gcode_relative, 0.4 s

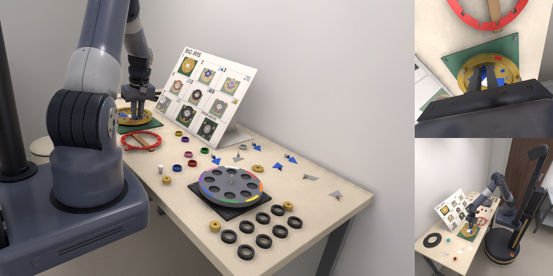R 362 381 41, 0 13 -99, -100 1 1, 14. Base. Camera -108 -571 468, 59 68 -43, 78 -62 9

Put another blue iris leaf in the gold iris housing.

G91 G1 X0.6 Y0.4 Z2.7
